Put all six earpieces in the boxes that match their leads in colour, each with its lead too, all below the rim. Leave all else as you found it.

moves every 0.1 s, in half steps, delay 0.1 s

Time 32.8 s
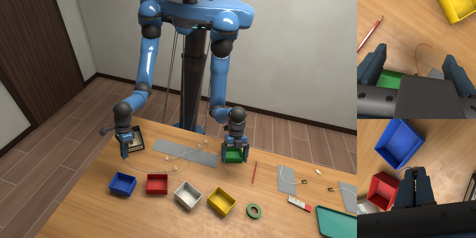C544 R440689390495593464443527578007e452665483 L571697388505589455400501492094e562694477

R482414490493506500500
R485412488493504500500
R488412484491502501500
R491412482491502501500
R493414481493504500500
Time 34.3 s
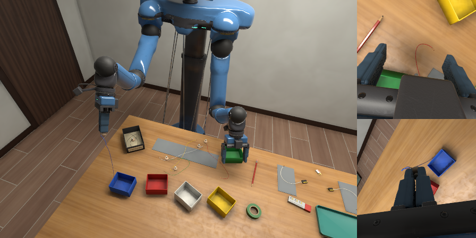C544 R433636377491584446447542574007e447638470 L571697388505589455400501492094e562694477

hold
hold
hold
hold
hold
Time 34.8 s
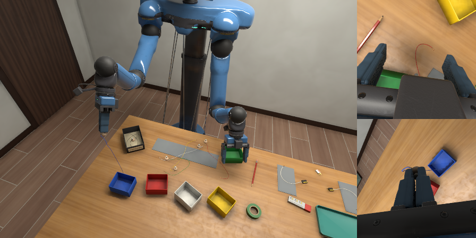C544 R433636377491584446447542573007e447638470 L571697388505589455400501492094e562694477

hold
hold
hold
hold
hold
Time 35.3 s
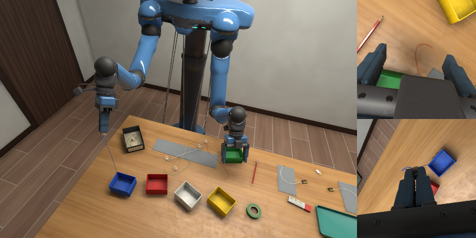C544 R433636377491584446447542573007e447638470 L571697388505589455400501492094e562694477

hold
hold
hold
hold
hold
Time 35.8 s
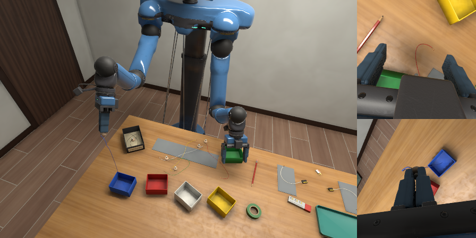C544 R433636377491584446447542573007e447638470 L571697388505589455400501492094e562694477

hold
hold
hold
hold
hold
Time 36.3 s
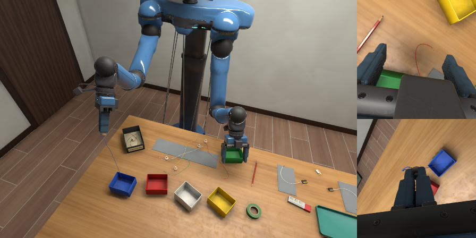C544 R433636377491584446447542573007e447638470 L571697388505589455400501492094e562694477

hold
hold
hold
hold
hold
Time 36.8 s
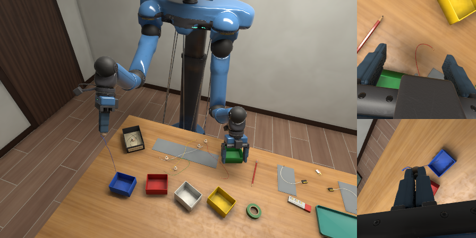C544 R433636377491584446447542573007e447638470 L571697388505589455400501492094e562694477

hold
hold
hold
hold
hold
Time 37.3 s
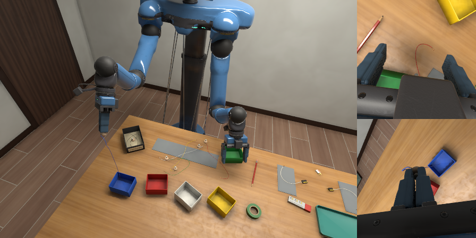C544 R433636377491584446447542573007e447638470 L571697388505589455400501492094e562694477

hold
hold
hold
R497506495502492506500
R492512488503480512500
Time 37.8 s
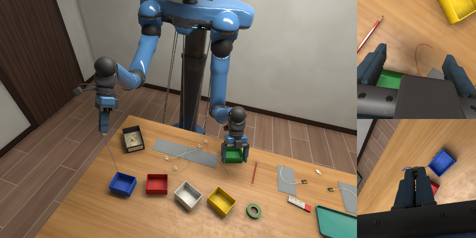C544 R432637377491584446444541572007e447638470 L571697388505589455400501492094e562694477

R485520481506468520500
R481528474507458529500
R478534474508452531500
R480540480508456528500
R484550489505474518500
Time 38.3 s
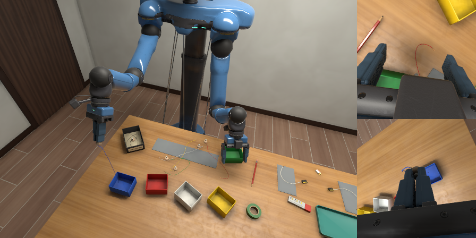C544 R427645370491585449414519547007e445634469 L571697388505589455400501492094e562694477

R487558501502496503500
R490564511499526484500
R493566519495552470500
R497572525493570459500
R503574531491580453500
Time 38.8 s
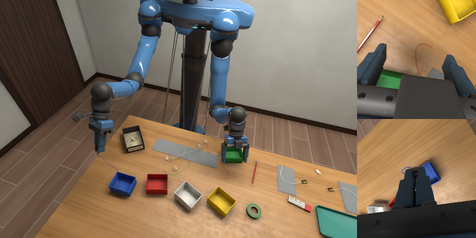C544 R425664374490586450437533570007e445647474 L571697388505589455400501492094e562694477

R509574532493584452500
R512574530493584452500
R516572528490582452500
R520566523490582452500
R521554515491580453500
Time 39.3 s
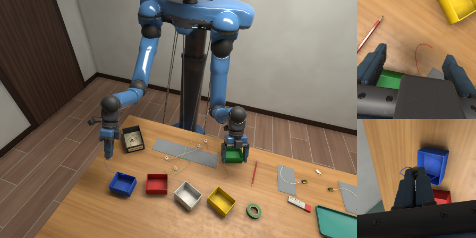C544 R429684381491586451524550583007e447664483 L571697388505589455400501492094e562694477

R523546507491580453500
R528540499490580452500
R529536493492578450500
R526534488492578450500
R522534483492580450500
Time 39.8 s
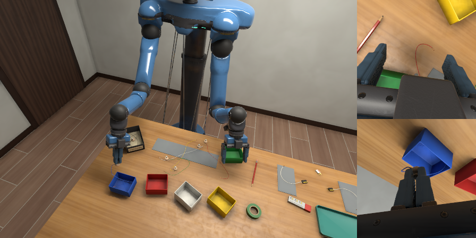C544 R436695381493586450590527533007e451668486 L571697388505589455400501492094e562694477

R519532481493580452500
R514530481493580452500
R508528483492582450500
R503524482490582452500
R497522481492582450500
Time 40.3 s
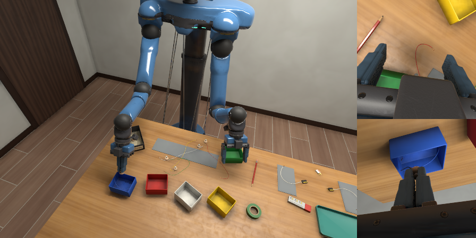C544 R439704375494586449589481458007e452666484 L571697388505589455400501492094e562694477

R492524484492582450500
R489524486492584450500
R488522489492584450500
R488522489492582450500
R490522488492584450500
